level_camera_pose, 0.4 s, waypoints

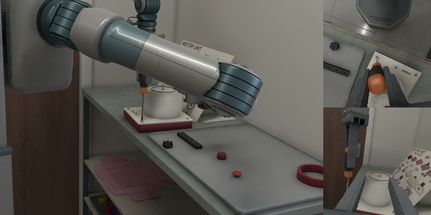R 95 356 1477, -42 5 91, 91 0 42, 50. L -42 356 1549, 0 100 0, -81 0 58, 29. Base. Camera 554, 2 28 96, 100 -5 0
R524589619458505591591500542050 L490589637500600500419500558029 B500500500

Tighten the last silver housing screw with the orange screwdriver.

L490590637500600500506500600019
